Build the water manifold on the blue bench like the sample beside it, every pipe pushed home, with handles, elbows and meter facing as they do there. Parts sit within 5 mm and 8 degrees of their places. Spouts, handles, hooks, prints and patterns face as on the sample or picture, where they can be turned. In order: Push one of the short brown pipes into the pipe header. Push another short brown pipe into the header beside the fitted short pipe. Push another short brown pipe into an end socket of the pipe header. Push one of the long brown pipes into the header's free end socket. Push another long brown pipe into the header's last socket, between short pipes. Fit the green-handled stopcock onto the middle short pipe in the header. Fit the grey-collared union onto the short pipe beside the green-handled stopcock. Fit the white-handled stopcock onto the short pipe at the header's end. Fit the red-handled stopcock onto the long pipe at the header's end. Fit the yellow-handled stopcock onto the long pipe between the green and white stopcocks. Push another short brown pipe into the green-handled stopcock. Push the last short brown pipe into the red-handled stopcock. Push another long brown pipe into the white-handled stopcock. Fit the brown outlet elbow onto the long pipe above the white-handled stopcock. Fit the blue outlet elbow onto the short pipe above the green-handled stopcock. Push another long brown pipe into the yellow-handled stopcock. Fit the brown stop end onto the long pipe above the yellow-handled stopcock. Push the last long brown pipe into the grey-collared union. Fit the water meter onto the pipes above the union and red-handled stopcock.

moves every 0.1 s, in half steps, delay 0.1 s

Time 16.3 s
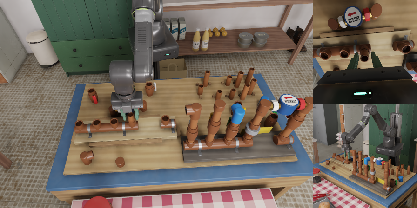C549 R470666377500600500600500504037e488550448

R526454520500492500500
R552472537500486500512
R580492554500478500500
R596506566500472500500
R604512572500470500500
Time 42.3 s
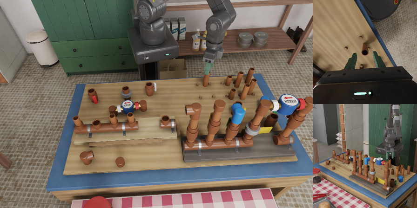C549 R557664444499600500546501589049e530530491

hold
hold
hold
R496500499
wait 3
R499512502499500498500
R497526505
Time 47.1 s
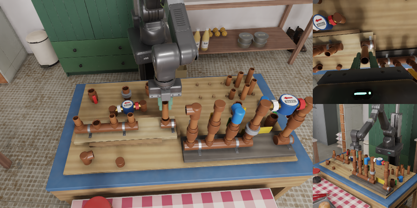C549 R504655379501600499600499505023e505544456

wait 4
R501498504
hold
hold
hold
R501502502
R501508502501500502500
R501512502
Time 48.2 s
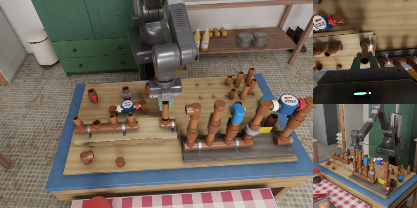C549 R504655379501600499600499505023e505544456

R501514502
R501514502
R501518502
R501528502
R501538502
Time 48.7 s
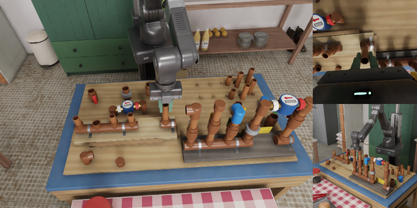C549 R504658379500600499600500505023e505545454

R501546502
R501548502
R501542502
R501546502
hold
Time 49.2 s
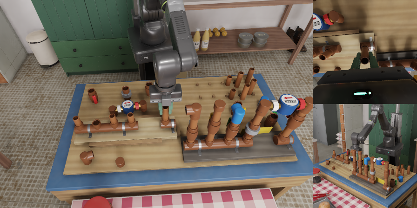C549 R504661379500600499600500505023e506547452

hold
R501544504
R501542504
R501540504
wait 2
R501524504502500499510
R501508504502500499513
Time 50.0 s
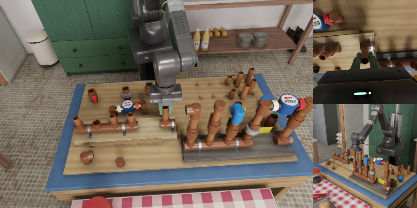C549 R504661379500600499600500505023e506547452

R501504504
hold
hold
R501496502
R501482502
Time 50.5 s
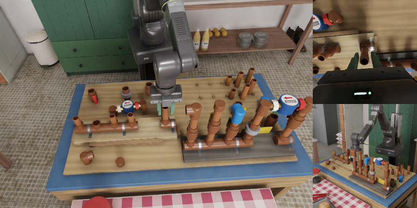C549 R504662379500600500600500505036e506547453

R501468502
R501450502
R504438507
R524448520500492500500
R550468536500482500500
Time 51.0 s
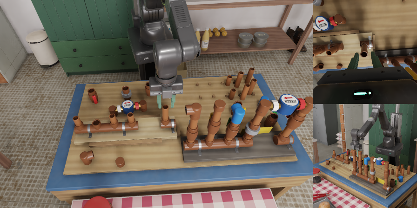C549 R505650379500600500600500506036e505543457

R580490554500474500500
R598504568500468500512
R604510574500466500500
R607512576500466500500
R607514576500466500500
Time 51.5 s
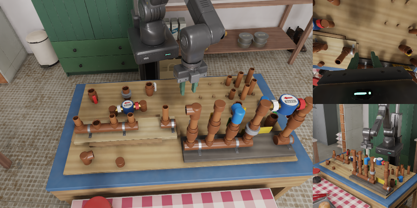C549 R529650396500600500594500533036e514537468

R607514576500464500500
R604514574501464498500
R604514574501466498500
R604514574500466500500
R606514574500464500500
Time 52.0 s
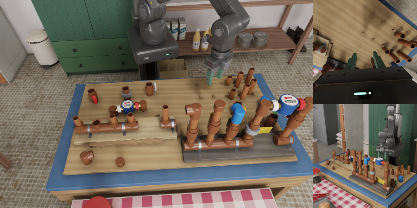C549 R559654416500600500578500562048e527535479

R604514574501464498500
R602512573501466498500
R594512567500470500500
R581514560500472500500
R563518547501478498500
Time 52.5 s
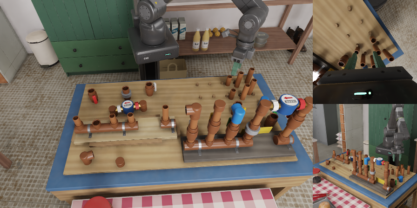C549 R585657433499600500557501582048e541537488

R545522533501484498500
R524522520
R509518508500498500500
R501510502
hold
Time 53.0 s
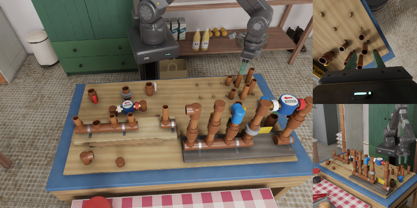C549 R596663441499600500546500589048e549541490

R496498501499500498500
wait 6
R496498501
hold
hold
hold
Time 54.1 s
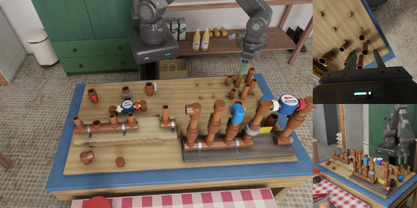C549 R596663441500600500546500589048e549541490

R497512503
R497528503
R499544502
R498550501
R498540501
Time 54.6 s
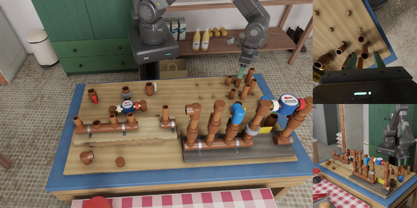C549 R596671441500600500546500589048e551544488

R498522501
hold
R497500503
R497498503500500500460
R498498501500500500460
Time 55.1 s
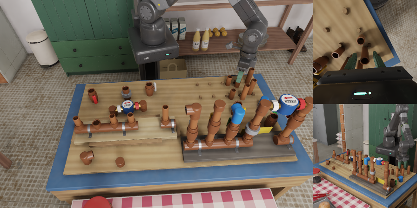C549 R596676441500600500546500589048e554547486

R498498501500500500460
R498498501500500500460
R498498501500500500475
hold
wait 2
R497484503
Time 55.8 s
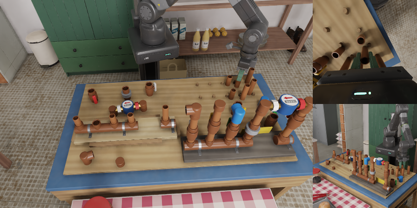C549 R596676441500600500546500589023e554547486

R497464503
R496436501
R491416498
R474408491500504500500
R451414483500508500500
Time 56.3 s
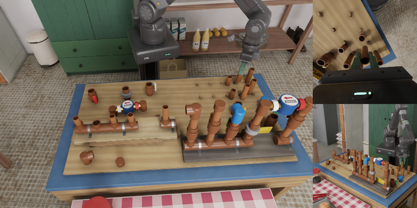C549 R595663441500600500546500589023e548541490

R421430470500514500500
R397450459500520500500
R385470454500522500500
R381484453501522502500
R378492451501522502500
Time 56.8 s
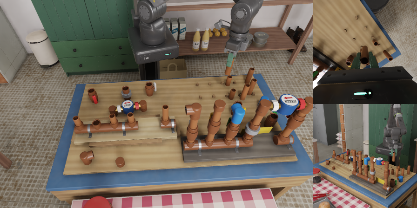C549 R573647432501600500559499581023e530530491

R378494451498522501500
R378494451498522501500
R378494451499522502500
R378494451501522502500
R378492451501522502500
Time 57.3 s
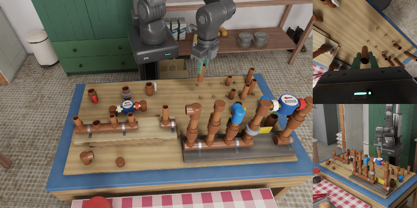C549 R540645419500600500574500567023e516528486

R378492451498522501500
R378494451498522501500
R378494451501524502500
R380494451501524502500
R380496451499522502500
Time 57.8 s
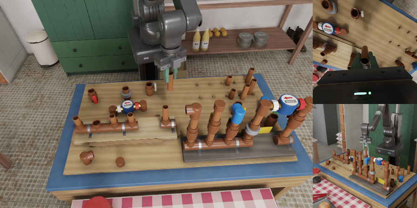C549 R506643405501600501587499549023e503528479

R381494453499522502500
R381494453500522500500
R381494453500522500500
R381494453499522502500
R381494453499522502500
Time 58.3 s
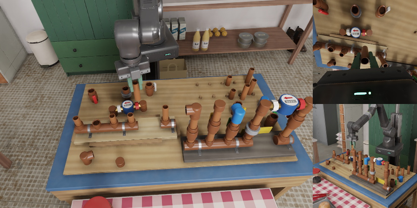C549 R473642391501600501596499530023e490534468

R383498452500522500500
R385506454500522500500
R399522460499520502500
R418536469499516502500
R449544481498510501500
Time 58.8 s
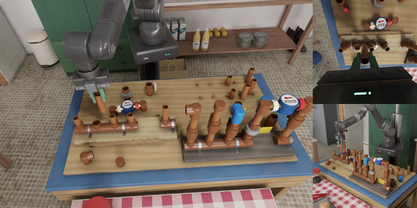C549 R442644378500600501600500509023e475545455

R474548491
R491538498
R501524502
R503508503
hold
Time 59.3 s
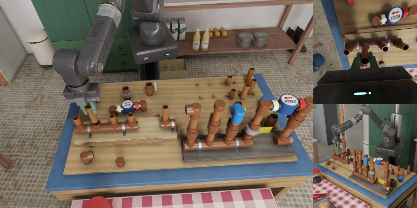C549 R434655375500600500600500505023e470552449

hold
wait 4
R505498503
hold
hold
hold
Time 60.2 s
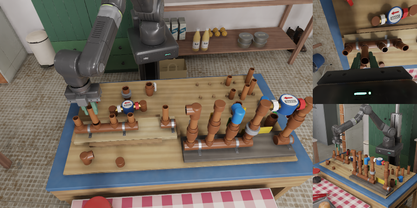C549 R434655375500600500600500505023e470552449

R501502504
R503506503
R502510501
R501512502
R501514504
R501516504
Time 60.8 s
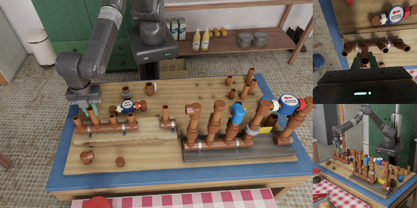C549 R434658375500600500600500505023e470553448

R503528503
R502536501
R501544504
R501546504
R501544504
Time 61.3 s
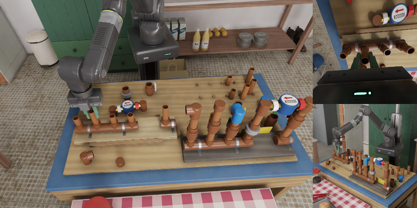C549 R434661375500600500600500505023e470555446

R501546504502502499500
R503548503
hold
R501546504
R501542504
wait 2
R501524504502500499510
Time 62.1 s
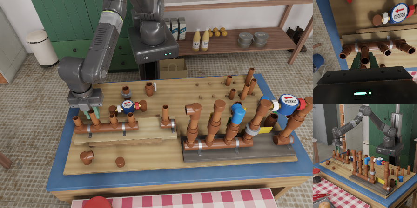C549 R434661375500600500600500505023e470555446

R501508504502500499514
R501504504
hold
hold
R503492503
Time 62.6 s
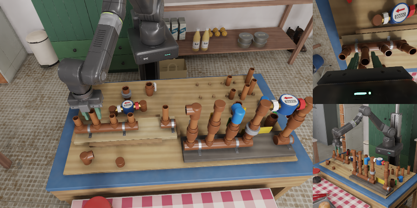C549 R434663375500600501600500505037e470555446

R503482503
R503468503
R501448502
R507436502498502501500
R531444508500504500500
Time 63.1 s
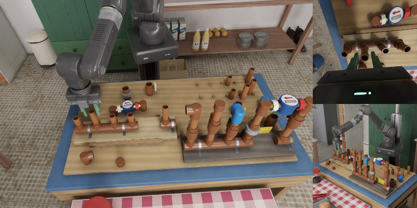C549 R435657376500600501600500505037e470552449

R560460512500506500500
R592476516500510500500
R614488522500512500500
R625494525500514500500
R627496524500514500528
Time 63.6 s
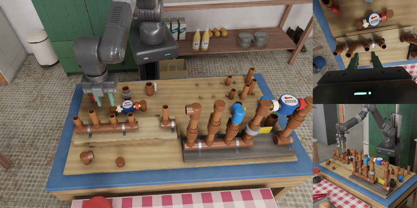C549 R453646379500600500600500498037e481543456

R629498522500514500500
R627498522499514498500
R627498524499514498500
R627498524500514500500
R628498520500514500500
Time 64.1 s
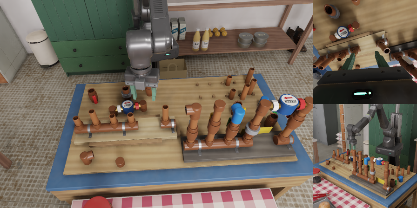C549 R488646384500600500599500484065e497538463

R628498518499514498500
R627498514499514498500
R627498510501514498500
R628498505501514498500
R627498499500514500500
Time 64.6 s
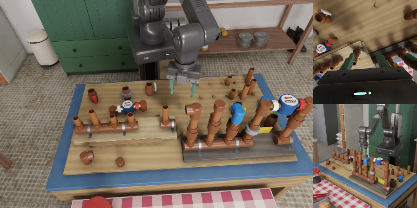C549 R524645388500600500596500470065e513538466

R626498496500514500500
R626498491499514498500
R628498489499514498500
R627498487499514498500
R625498487499512498500
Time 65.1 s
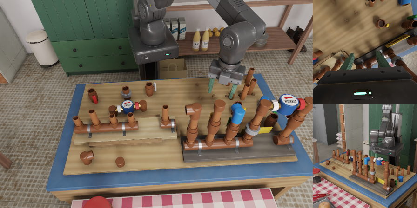C549 R559645386500600500591501458065e530546464

R625498487499512498500
R625502487500514500500
R623508488500514500500
R617522488499514498500
R605538489499512498500
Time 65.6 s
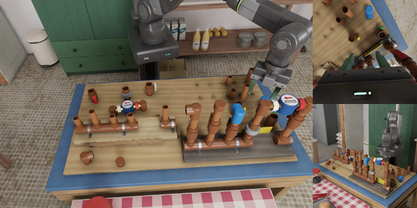C549 R591646382499600501585501447065e549564459

R577558493499508498500
R548570495498506499500
R522566496
R506556500499500498500
R499540502
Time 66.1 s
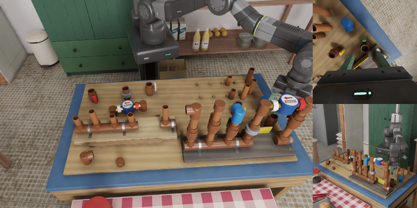C549 R614662380499600500580501440065e562586455

R496524501
R498510501
hold
hold
hold
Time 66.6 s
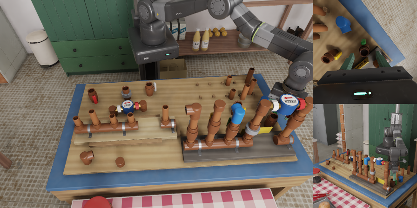C549 R614668380500600500580500440065e562589454

hold
hold
hold
R492496502
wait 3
R497516503
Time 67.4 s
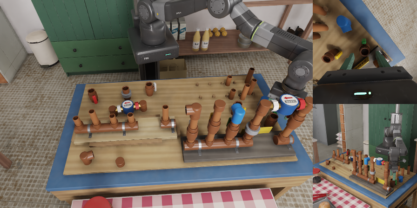C549 R613668380500600500580500440065e562588454

R497532503
R496548501
R498554501
R497544503
R499524502
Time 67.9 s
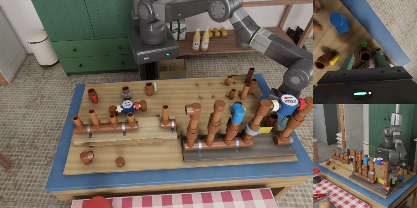C549 R613678380500600500580500440065e563592453

hold
R498500501
R496498501500502500460
R496498501500502500460
R498498501500500500460
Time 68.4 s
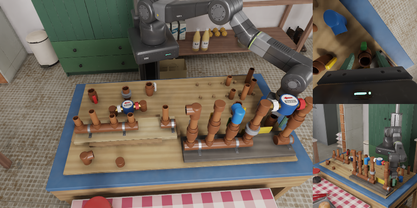C549 R613682380500600500580500440065e563594453

R499498502
R497498503500500500460
R497496503500500500460
R498498501
R498498501
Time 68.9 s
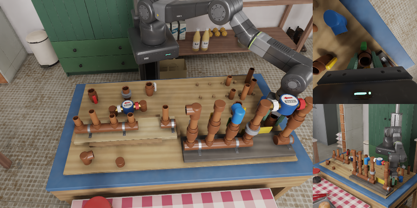C549 R613682380500600500580501440039e563594453

hold
hold
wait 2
R499484502
R499466502
R497438503
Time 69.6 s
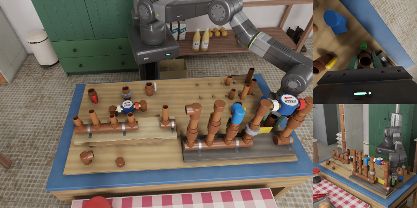C549 R613681380499600500580501440039e563594453

R494414502
R485398504500498500500
R469396509500496500500
R440410517500492500500
R411434525500490500500
